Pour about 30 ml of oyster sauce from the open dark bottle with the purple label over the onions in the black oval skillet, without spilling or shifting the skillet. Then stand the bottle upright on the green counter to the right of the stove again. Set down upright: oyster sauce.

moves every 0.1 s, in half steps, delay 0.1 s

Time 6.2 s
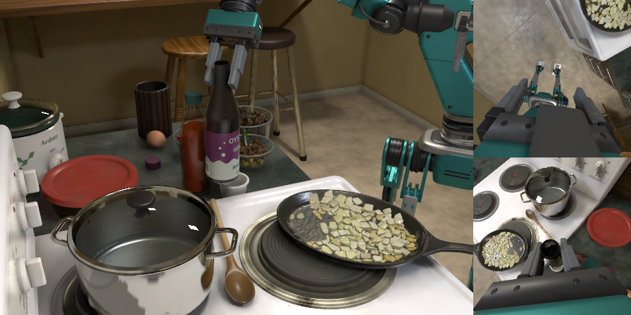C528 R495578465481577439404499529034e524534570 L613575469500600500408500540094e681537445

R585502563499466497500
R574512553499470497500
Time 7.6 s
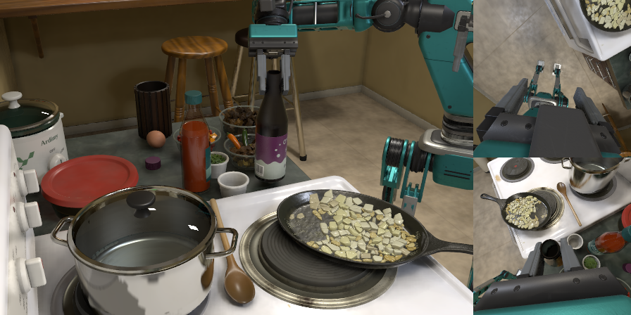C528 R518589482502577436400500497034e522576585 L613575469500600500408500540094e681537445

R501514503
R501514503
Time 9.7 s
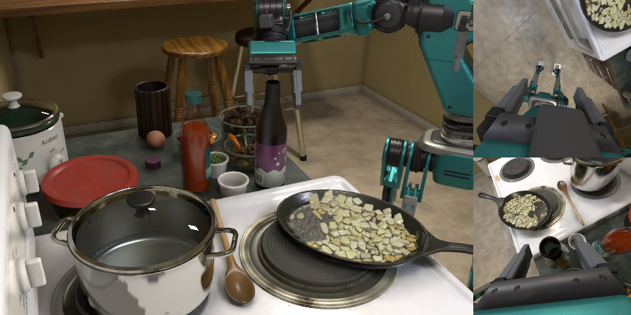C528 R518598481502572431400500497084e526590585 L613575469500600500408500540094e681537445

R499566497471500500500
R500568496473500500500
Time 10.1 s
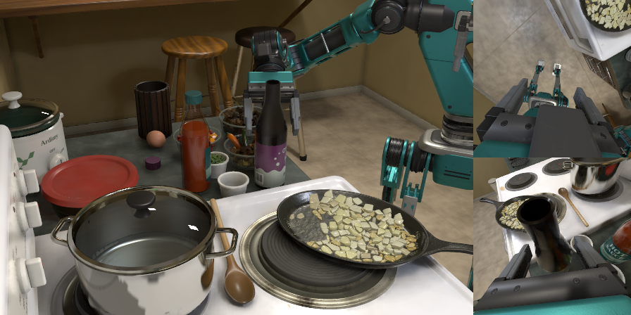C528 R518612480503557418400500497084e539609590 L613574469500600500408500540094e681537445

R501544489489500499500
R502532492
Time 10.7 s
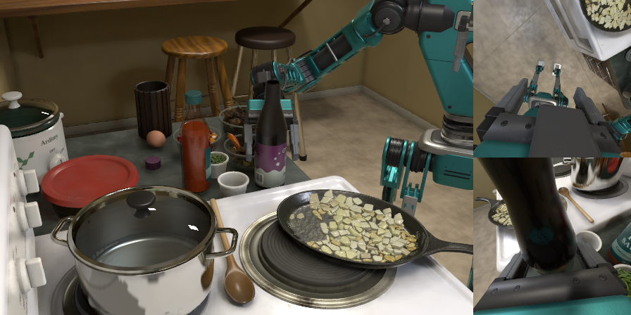C528 R519623478502550413400500497084e546617590 L613575469500600500408500540094e681537445

R499498502500500500460
R500498500500500500460
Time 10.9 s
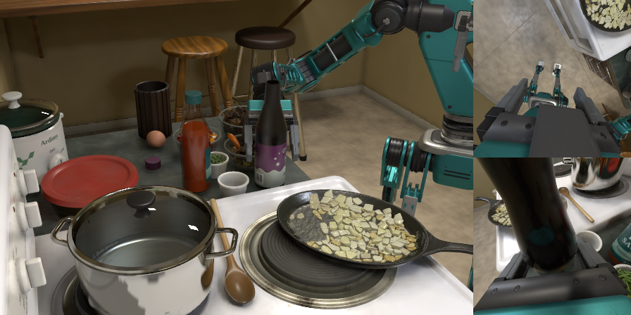C528 R519623478502550413400500497084e546617590 L613575469500600500408500540094e681537445

R500500500500500500460
R500500500500500500460
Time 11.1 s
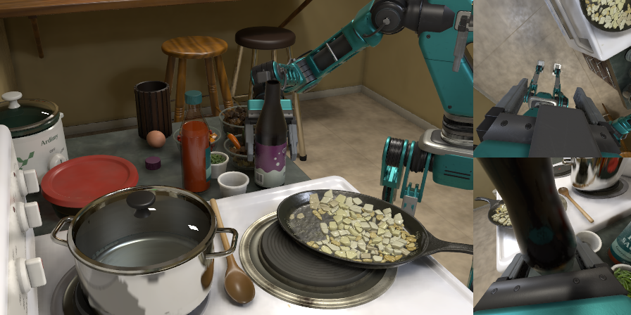C528 R519623478502550413400500497074e546617590 L613575469500600500408500540094e681537445

R500500500500500500490
R500500500500500500490
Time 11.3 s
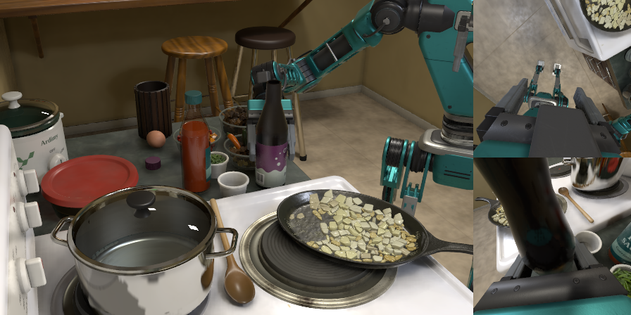C528 R518623478502550413400500497070e546617590 L613575469500600500408500540094e681537445

R500500500500500500490
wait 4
R500490500
R500478500
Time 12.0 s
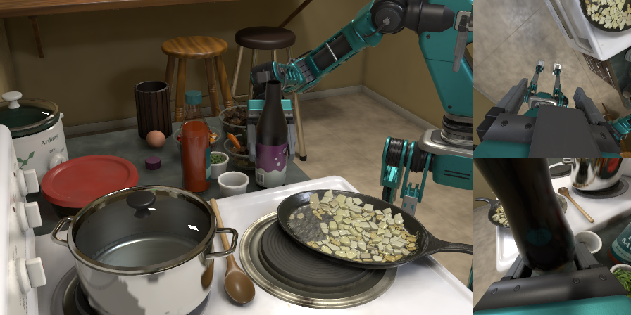C528 R519623478502550413400500497070e546617590 L613575469500600500408500540094e681537445

R500454500
R501438498501500503500
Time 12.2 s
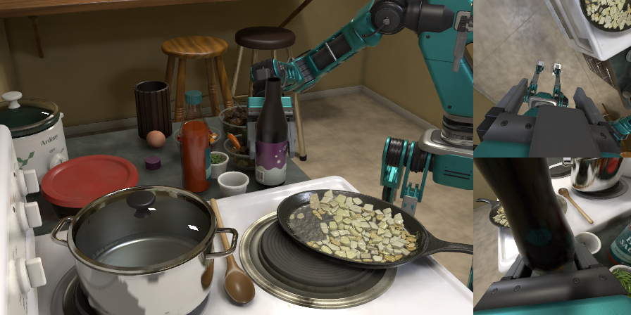C528 R518620478503550414400500497070e545616590 L613575469500600500408500540094e681537445

R501434494504498506500
R500440487506496510500
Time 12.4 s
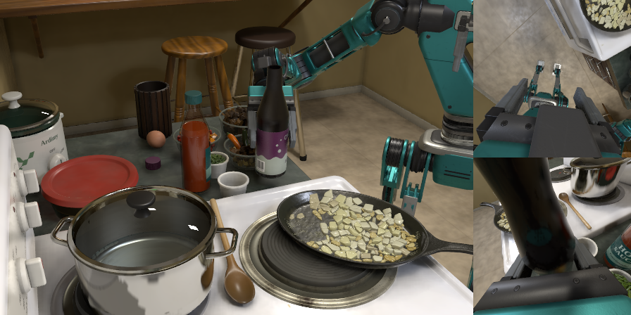C528 R519613477502551414400499497070e543614589 L613574469500600500408500540094e681537445

R500456476512496517500
R500472467517494524500
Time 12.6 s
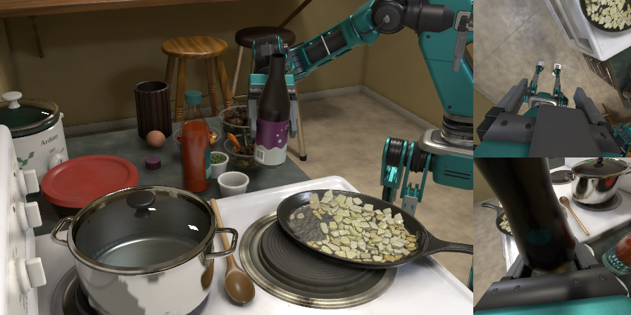C528 R518608476501554416400495495070e538610587 L613575469500600500408500540094e681537445

R499482464521492526500
R498488463521492526500
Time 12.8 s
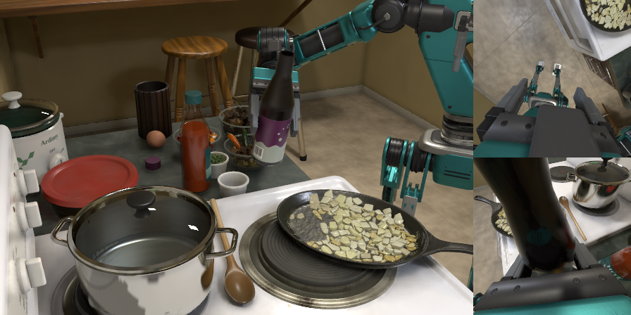C528 R519606471498561420401486492070e531603583 L613575469500600500408500540094e681537445

R496490462522494528500e466462437
R496490462521494530500
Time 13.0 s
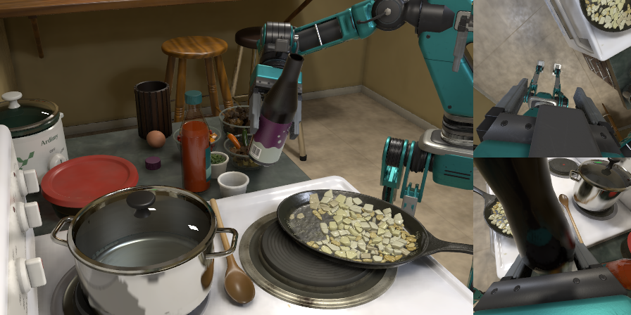C528 R518605467494567426404477487070e526596579 L613575469500600500408500540094e681537445

R497492461521492530500
R499496460522492528500
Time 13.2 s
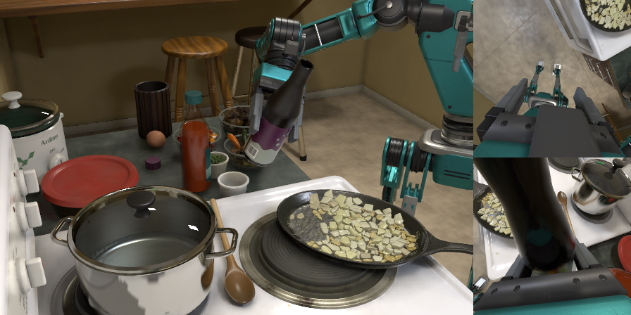C528 R518604463487572432407467483070e523594571 L613575469500600500408500540094e681536445

R499500460522492528500
R498506462522492528500
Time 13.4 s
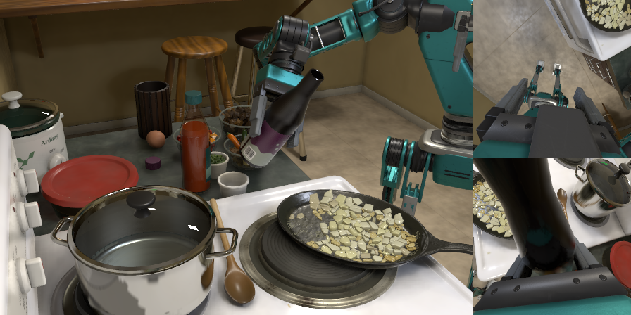C528 R517605459481576438412459477070e523594561 L613575469500600500408500540094e681536445

R498510462522492528500
R498512462520492527500
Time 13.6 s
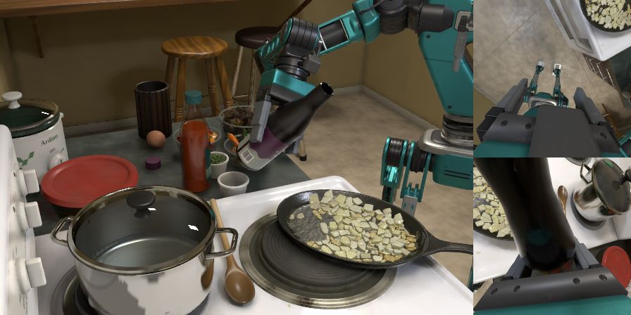C528 R517606454475579444417452470070e523595553 L613575469500600500408500540094e681536445

R498514462520492527500
R498514463522494528500
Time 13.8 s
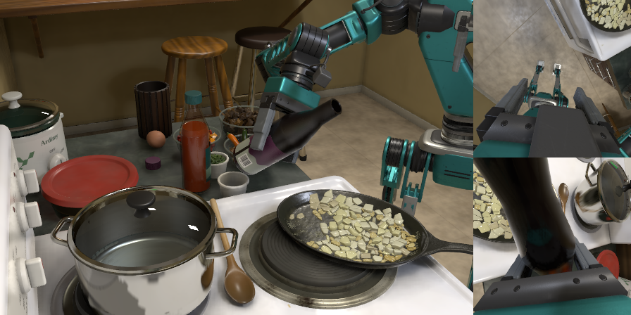C528 R516608450468580450424447463070e524595545 L613575469500600500408500540094e681536445

R499512466521494526500
R499510471516494521500
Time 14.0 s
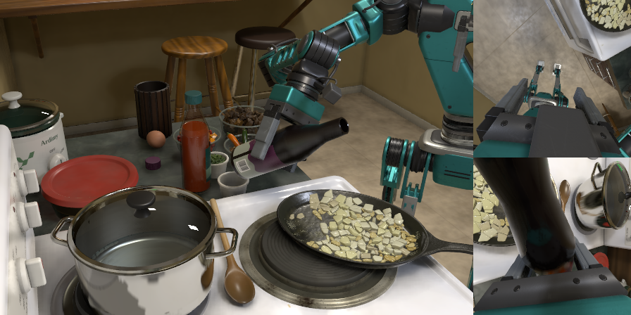C528 R516610446461581456430443457070e526594539 L613575469500600500408500540094e681536445

R499506479510496516500
R501502489506498510500
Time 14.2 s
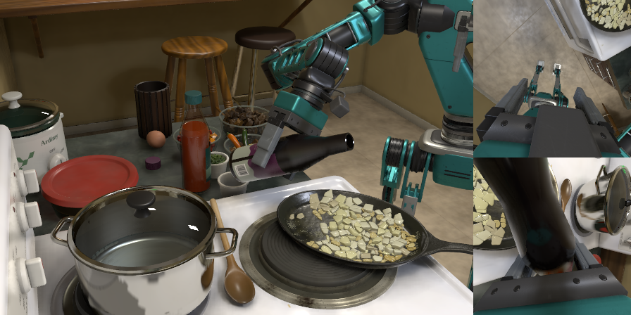C528 R516612443456580460436440452070e527593533 L613575469500600500408500540094e681536445

R502498496
hold
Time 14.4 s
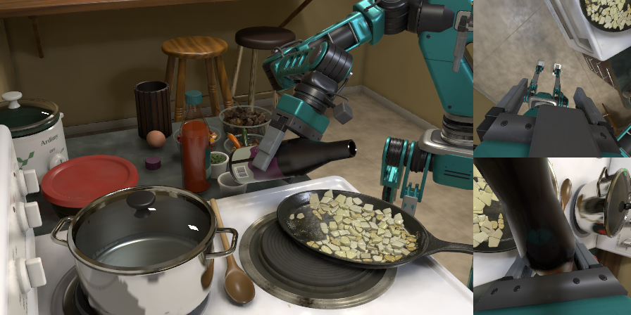C528 R516612442454580461438440450070e528593531 L613575469500600500408500540094e681536445

hold
hold
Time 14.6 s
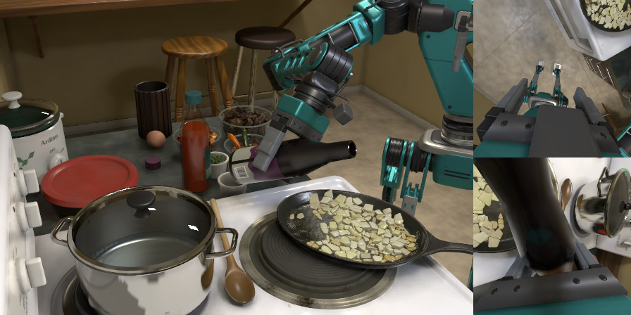C528 R516612442454580461437440451070e528593531 L613575469500600500408500540094e681537445

R496498503506500510500
R493500505511500519500
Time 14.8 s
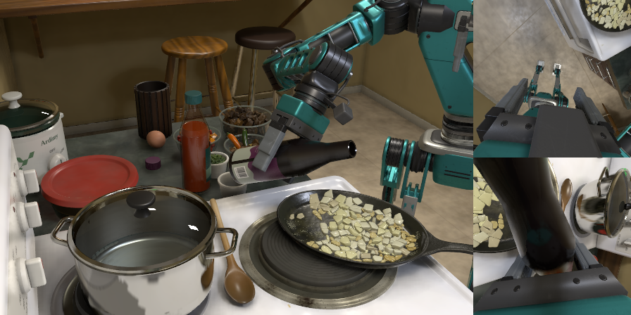C528 R515612442453580462438439450070e528593531 L613575469500600500408500540094e681537445

R492502507512500521500e495480493
R492502507514498522500e492472494
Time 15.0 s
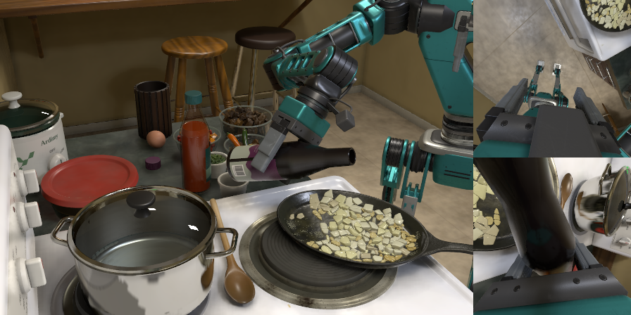C528 R514613442447577465443437447070e528593530 L613575469500600500408500540094e681537445

R492502507514500522500e494470490
R494502504514500522500e497474488
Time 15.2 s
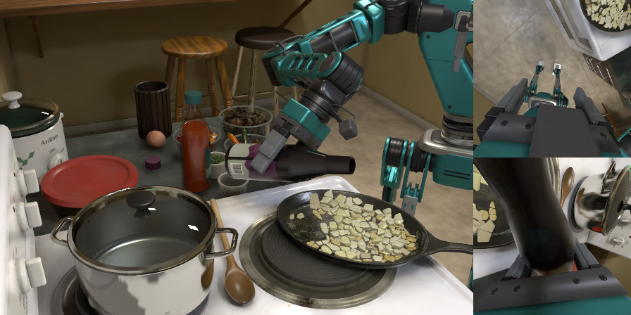C528 R513613443441574469449436443070e527590529 L613574469500600500408500540094e681537445

R496500505514500522500e499474484
R498496504512500521500
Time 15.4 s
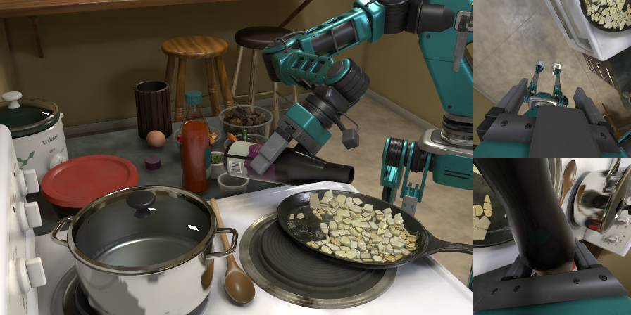C528 R513614443435571473454435440070e527587528 L613575469500600500408500540094e681537445

R499488502509500518500e502482487
R502484501507500512500e500474487
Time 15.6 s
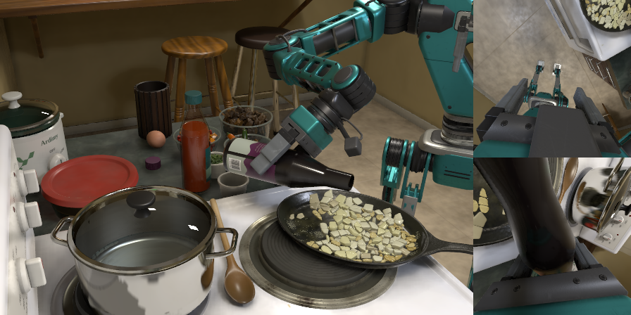C528 R512614444429566476459434437070e527585526 L613575469500600500408500540094e681537445

R503486499505500509500e501480489
R505494498e501488494
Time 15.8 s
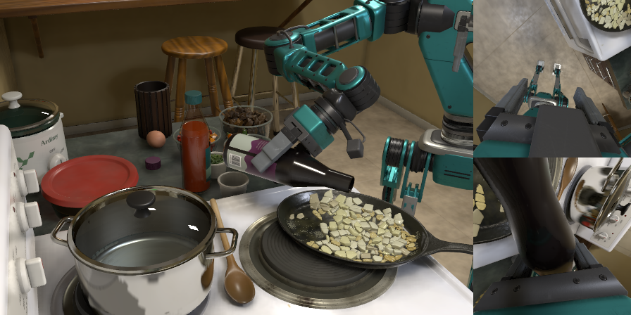C528 R512612444426564478462434436070e527582525 L613575469500600500408500540094e681537445

R505496498e500490496
R507496499e500488496
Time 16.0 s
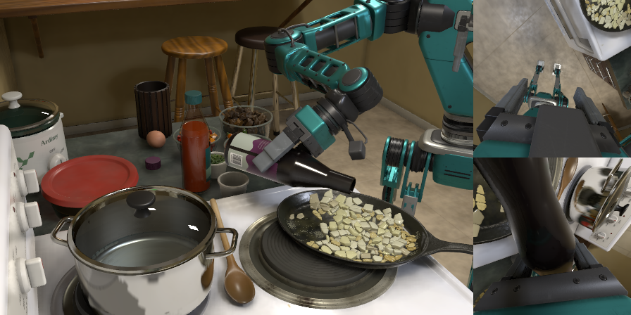C528 R513612443426563478463434435070e527581524 L613575469500600500408500540094e681536445

R507496499e500488496
R506494496e500488496
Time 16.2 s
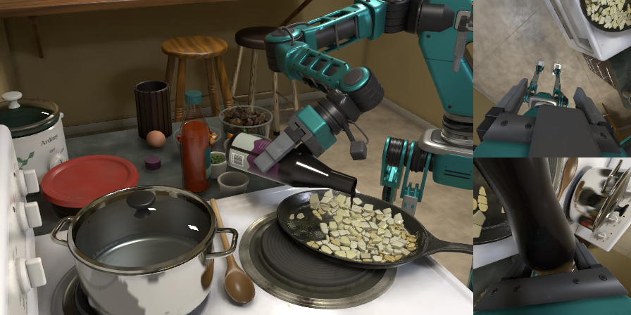C528 R513612443426563478463434435070e527580524 L613574469500600500408500540094e681536445

R505496498e500488496
R507498499e500488496
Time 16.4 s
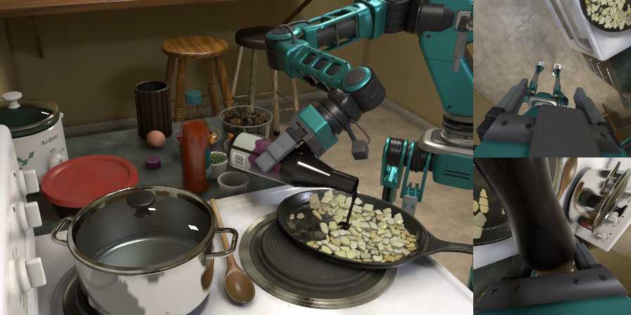C528 R514612443426563478463434435070e527579523 L613575469500600500408500540094e681536445

R507496499e501488494
R508496497e501486494
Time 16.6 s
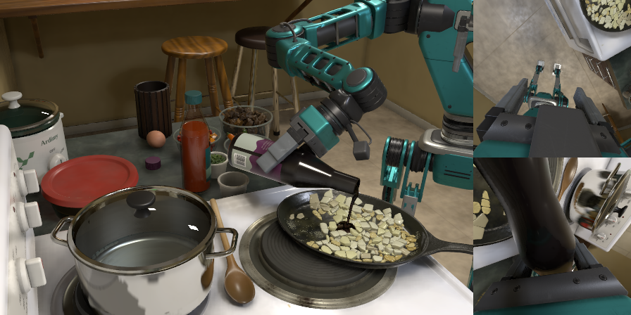C528 R514612442426563478463434435070e527577523 L613575469500600500408500540094e681536445

R506496496e501484494
R505496498e500484496
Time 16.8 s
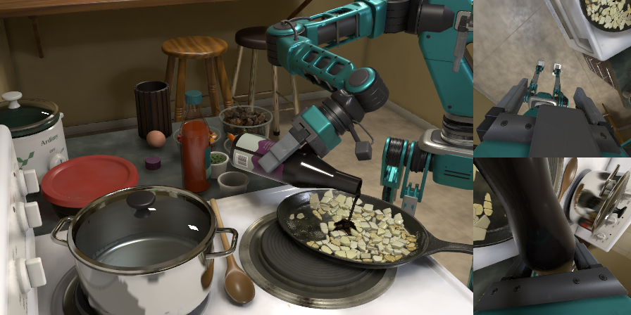C528 R515612442426563478463434435070e527576522 L613575469500600500408500540094e681537445

R505496498502500501500e503490495
R507496499e503490495
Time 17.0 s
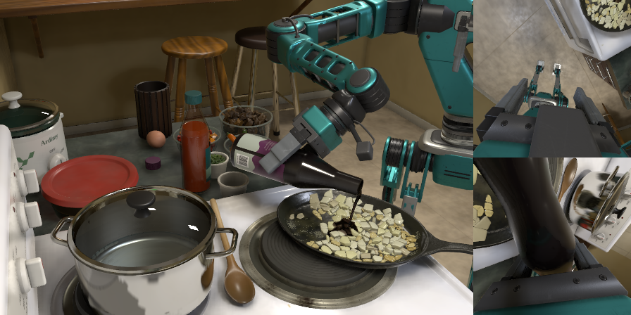C528 R516612442426563478463434435070e527574522 L613575469500600500408500540094e681537445

R507496499e501484494
R507496499e500486496
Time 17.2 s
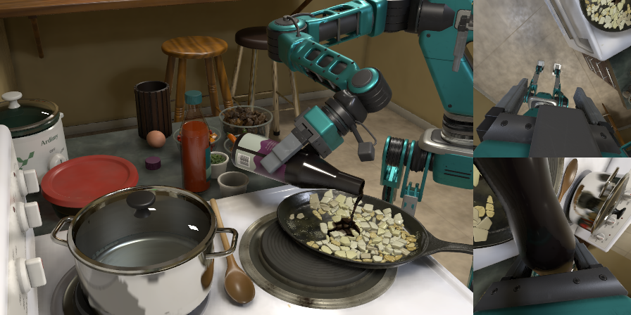C528 R516612442426563479463434435070e528573521 L613575469500600500408500540094e681536445

R505494498
R505494498
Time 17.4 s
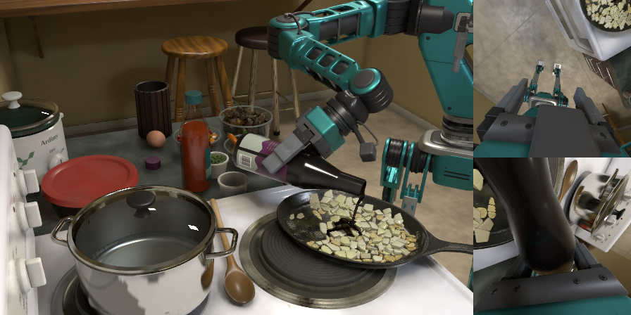C528 R517611441426563478463434435070e528572520 L613575469500600500408500540094e681537445

R507498499
R508498497
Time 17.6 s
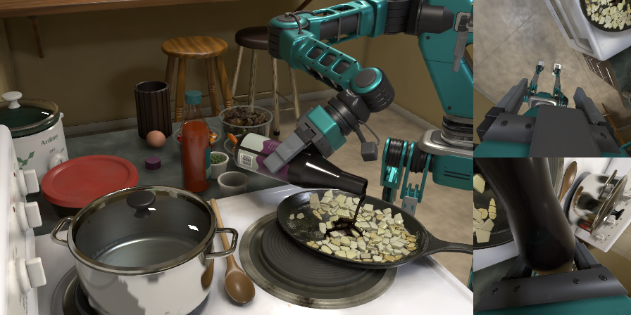C528 R517611441426563479463434435070e528572520 L613574469500600500408500540094e681537445

R506496496499500502500
R505496498
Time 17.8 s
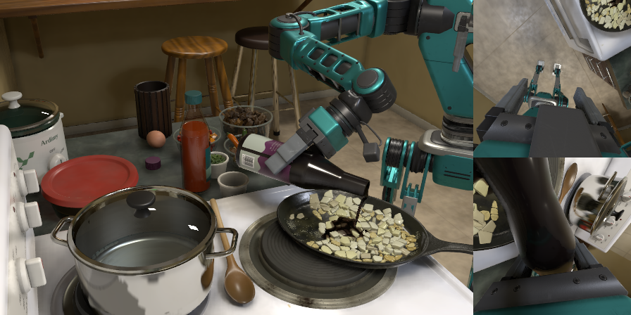C528 R518611441425563479463434435070e528572519 L613575469500600500408500540094e681537445

R505496498
R507498499
